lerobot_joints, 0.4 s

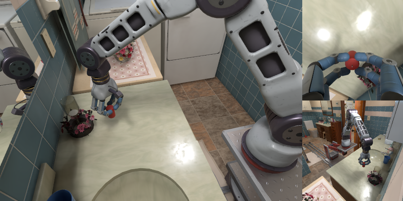R joints 27 34 91 0 55 -67, 846 -272 108, 0 0 -100, 77 64 0, 10, tips 19 -13 130, 18 12 130, -18 12 130, -18 -13 131. Torso joints 313. Base. Camera 772 238 612, -13 -71 -69, -98 22 -3
{"j1.pos": 26.9, "j2.pos": 33.9, "j3.pos": 91.3, "j4.pos": 0.1, "j5.pos": 54.6, "j6.pos": -67.0, "grip.pos": 8, "thumb_x.pos": 18.5, "thumb_y.pos": -13.5, "thumb_z.pos": 129.9, "index_x.pos": 18.4, "index_y.pos": 12.1, "index_z.pos": 130.2, "middle_x.pos": -18.4, "middle_y.pos": 11.8, "middle_z.pos": 130.2, "ring_x.pos": -18.4, "ring_y.pos": -13.2, "ring_z.pos": 131.1, "t1.pos": 312.8, "forward.pos": 0.0, "left.pos": 0.0, "turn_left.pos": 0.0}

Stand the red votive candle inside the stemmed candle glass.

{"j1.pos": 25.5, "j2.pos": 36.2, "j3.pos": 74.3, "j4.pos": 0.1, "j5.pos": 69.5, "j6.pos": -65.6, "grip.pos": 0, "thumb_x.pos": 18.5, "thumb_y.pos": -9.5, "thumb_z.pos": 127.9, "index_x.pos": 18.4, "index_y.pos": 4.1, "index_z.pos": 126.2, "middle_x.pos": -18.4, "middle_y.pos": 3.8, "middle_z.pos": 126.2, "ring_x.pos": -18.4, "ring_y.pos": -4.2, "ring_z.pos": 126.1, "t1.pos": 312.8, "forward.pos": 0.0, "left.pos": 0.0, "turn_left.pos": 0.0}
